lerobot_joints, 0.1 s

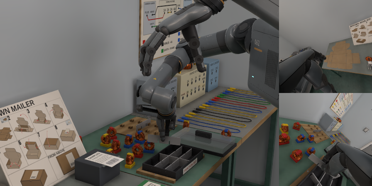R joints 44 64 -67 109 -124 115 -15, 374 -288 98, -3 -10 -100, -34 -93 10, 0, tips 17 39 123, 24 52 125, 6 52 124, -14 43 57. L joints 19 90 17 123 87 -90 38, 493 351 504, 0 0 -100, -100 0 0, 96, tips 17 13 122, 29 -106 123, 6 -107 125, -18 -107 121. Torso joints 737. Base. Camera 690 1203 687, -14 -95 -27, -99 14 1
{"right_j1.pos": 43.6, "right_j2.pos": 63.5, "right_j3.pos": -66.7, "right_j4.pos": 109.3, "right_j5.pos": -124.3, "right_j6.pos": 115.2, "right_j7.pos": -15.2, "right_grip.pos": 0, "right_thumb_x.pos": 16.9, "right_thumb_y.pos": 38.7, "right_thumb_z.pos": 123.0, "right_index_x.pos": 24.0, "right_index_y.pos": 52.4, "right_index_z.pos": 124.6, "right_middle_x.pos": 5.6, "right_middle_y.pos": 52.1, "right_middle_z.pos": 123.9, "right_ring_x.pos": -13.5, "right_ring_y.pos": 42.6, "right_ring_z.pos": 56.6, "left_j1.pos": 19.4, "left_j2.pos": 90.0, "left_j3.pos": 16.8, "left_j4.pos": 123.2, "left_j5.pos": 86.9, "left_j6.pos": -90.2, "left_j7.pos": 38.2, "left_grip.pos": 100, "left_thumb_x.pos": 16.8, "left_thumb_y.pos": 12.6, "left_thumb_z.pos": 122.0, "left_index_x.pos": 29.1, "left_index_y.pos": -106.0, "left_index_z.pos": 123.5, "left_middle_x.pos": 5.6, "left_middle_y.pos": -106.9, "left_middle_z.pos": 124.6, "left_ring_x.pos": -18.0, "left_ring_y.pos": -107.0, "left_ring_z.pos": 121.0, "t1.pos": 736.9, "forward.pos": 0.0, "left.pos": 0.0, "turn_left.pos": 0.0}

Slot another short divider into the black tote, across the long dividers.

{"right_j1.pos": 52.2, "right_j2.pos": 54.0, "right_j3.pos": -73.8, "right_j4.pos": 99.8, "right_j5.pos": -110.7, "right_j6.pos": 115.2, "right_j7.pos": 1.0, "right_grip.pos": 0, "right_thumb_x.pos": 20.6, "right_thumb_y.pos": 62.5, "right_thumb_z.pos": 113.0, "right_index_x.pos": 23.0, "right_index_y.pos": 39.3, "right_index_z.pos": 119.3, "right_middle_x.pos": 5.6, "right_middle_y.pos": 41.7, "right_middle_z.pos": 118.2, "right_ring_x.pos": -13.4, "right_ring_y.pos": 42.6, "right_ring_z.pos": 56.5, "left_j1.pos": 19.1, "left_j2.pos": 89.8, "left_j3.pos": 17.1, "left_j4.pos": 123.4, "left_j5.pos": 86.8, "left_j6.pos": -90.3, "left_j7.pos": 38.3, "left_grip.pos": 100, "left_thumb_x.pos": 16.8, "left_thumb_y.pos": 12.6, "left_thumb_z.pos": 122.0, "left_index_x.pos": 29.1, "left_index_y.pos": -106.0, "left_index_z.pos": 123.5, "left_middle_x.pos": 5.6, "left_middle_y.pos": -106.9, "left_middle_z.pos": 124.6, "left_ring_x.pos": -18.0, "left_ring_y.pos": -107.0, "left_ring_z.pos": 121.0, "t1.pos": 737.8, "forward.pos": -0.1, "left.pos": 0.0, "turn_left.pos": 0.0}
